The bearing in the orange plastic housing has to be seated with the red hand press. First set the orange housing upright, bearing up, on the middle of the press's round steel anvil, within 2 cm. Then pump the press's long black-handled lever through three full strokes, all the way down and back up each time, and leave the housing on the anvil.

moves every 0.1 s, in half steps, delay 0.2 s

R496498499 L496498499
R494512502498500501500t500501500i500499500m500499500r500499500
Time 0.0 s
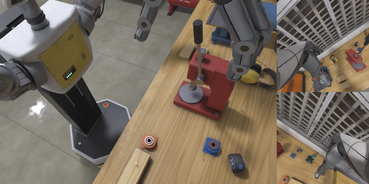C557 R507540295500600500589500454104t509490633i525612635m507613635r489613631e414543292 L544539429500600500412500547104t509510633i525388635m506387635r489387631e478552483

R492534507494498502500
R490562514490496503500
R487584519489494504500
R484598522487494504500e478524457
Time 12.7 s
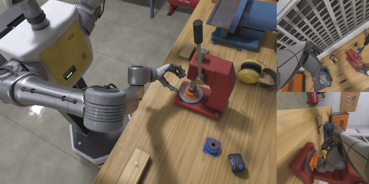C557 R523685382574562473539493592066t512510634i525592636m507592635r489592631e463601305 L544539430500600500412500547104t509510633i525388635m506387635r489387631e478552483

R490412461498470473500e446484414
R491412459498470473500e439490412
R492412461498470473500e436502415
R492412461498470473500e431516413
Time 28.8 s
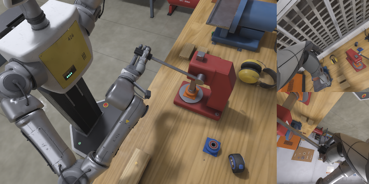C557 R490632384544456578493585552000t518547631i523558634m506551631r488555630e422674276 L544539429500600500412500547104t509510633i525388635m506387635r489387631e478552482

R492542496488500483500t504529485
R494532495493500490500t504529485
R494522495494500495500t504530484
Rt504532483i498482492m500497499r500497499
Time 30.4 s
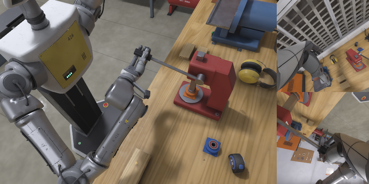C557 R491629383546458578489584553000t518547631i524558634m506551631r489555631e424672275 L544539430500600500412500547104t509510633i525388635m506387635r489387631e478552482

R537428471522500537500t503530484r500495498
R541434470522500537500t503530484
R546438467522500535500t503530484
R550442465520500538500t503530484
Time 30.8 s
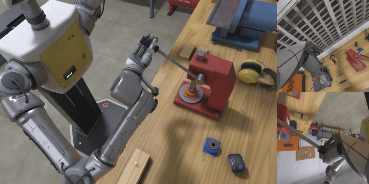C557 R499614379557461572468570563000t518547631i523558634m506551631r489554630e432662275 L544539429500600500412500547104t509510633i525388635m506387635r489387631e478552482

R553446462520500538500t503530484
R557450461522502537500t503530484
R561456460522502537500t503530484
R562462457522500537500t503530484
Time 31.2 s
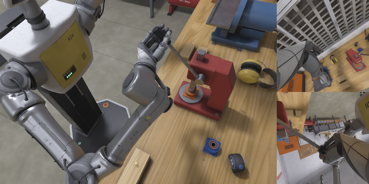C557 R510602373566468568452551571000t518547631i523558634m506551631r488555631e439654277 L544539430500600500412500547104t509510633i525388635m506387635r489387631e478552483

R564468457522500537500t503530484
R563474459520502536500t503530484r500494497
R548482466515502529500t503530484
R530490476512502519500t503530484
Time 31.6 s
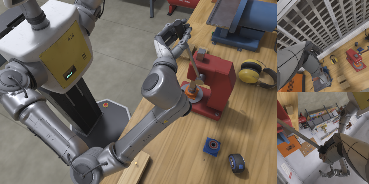C557 R523595367573476564443530577000t518547631i523558634m506551631r488555631e444648280 L544539430500600500412500547104t509510633i525388635m506387635r489387631e478552483

R512494484t503530484r501495498
Rt503530484
R496498493503500501500t502529484
Rt502529484
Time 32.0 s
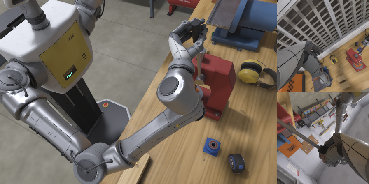C557 R533593362577483561440512579000t518547631i523558634m506551631r488554630e447644282 L544539429500600500412500547104t509510633i525388635m506387635r489387631e477552483

Rt502529485
Rt501521491i499486494m499498499r500496498
Rt500506498i500496499m500499500r500499500
Rt500499500i499500500m500501500r500501500
Ri499500500
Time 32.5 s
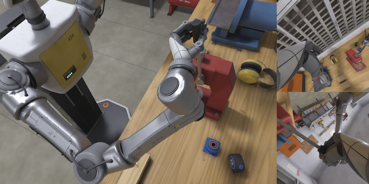C557 R533592361577483561440512579000t518546631i524558634m506551631r489555630e447644282 L544539430500600500412500547104t509510633i525388635m506387635r489387631e477552483

Ri499500499r500500499
Rt500500499i500500499m500502500r500501500
Rt500497499i500502499m501504500r500503500
Rt498490501i500508500m501512501r500510500
Rt497483502i501514501m501517503r500516500
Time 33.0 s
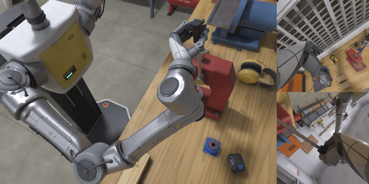C557 R533593361577483561440511579000t518545631i523560634m506552631r489556631e447644282 L544539429500600500412500547104t509510633i525388635m506387635r489387631e477552483

Rt496479503i501515502m500514503r500517500
Ri501513501m499517503r500512501
Rt498488501i501511501m499515502r500512501
Rt499495500i501506500
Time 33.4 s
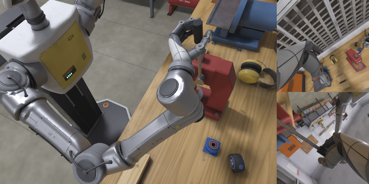C557 R533593361577483561440511579020t516532633i524571634m507566633r489569631e447645282 L544539429500600500412500547104t509510633i525388635m506387635r489387631e477552483

Rt500498500m500506500r500506500
Ri500501500
hold
R492498496
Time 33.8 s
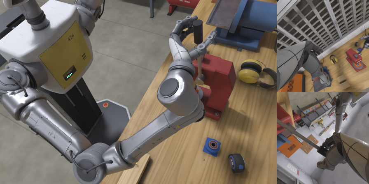C557 R533593361577483561440511579049t513518634i525583635m506583635r489584632e447644282 L544539429500600500412500547104t509510633i525388635m506387635r489387631e477553483

R479502486
R462506472
R444510457
R431510448
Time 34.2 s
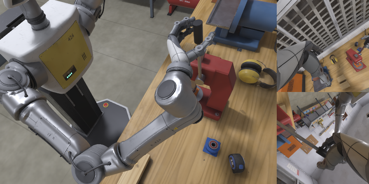C557 R531593359577483561440511579050t513518634i525584636m506584635r489584632e446645281 L544539430500600500412500547104t509510633i525388635m506387635r489387631e478552483

R426514444
R426514444e442534464
R434512450
R445510459
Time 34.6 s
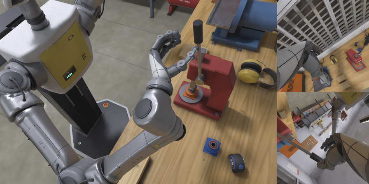C557 R517596348578483561440511579050t513518634i525584636m506584635r489584632e435650271 L544539429500600500412500547104t509510633i525388635m506387635r489387631e477552483

R459508469
R470506478
R484500488
hold
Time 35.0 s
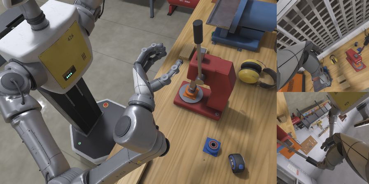C557 R507598340578483561440511579050t513518634i525584636m506584635r489584632e425655266 L544539429500600500412500547104t509510633i525388635m506387635r489387631e478552483

hold
hold
hold
hold
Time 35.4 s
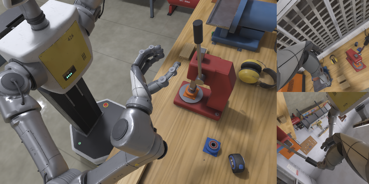C557 R506598339577483561440511579050t513518634i525584636m506584635r489584632e423656265 L544539429500600500412500547104t509510633i525388635m506387635r489387631e478552483

hold
hold
hold
hold
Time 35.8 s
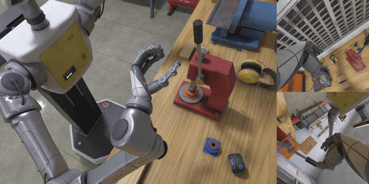C557 R506598339577483561440511579050t513518634i525584636m506584635r489584632e423656265 L544539429500600500412500547104t509510633i525388635m506387635r489387631e478552483

hold
hold
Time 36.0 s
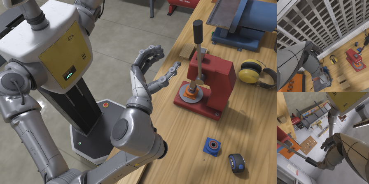C557 R506598339577483561440511579050t513518634i525584636m506584635r489584632e423656265 L544539429500600500412500547104t509510633i525388635m506387635r489387631e478552483

hold
hold
hold
hold
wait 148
done
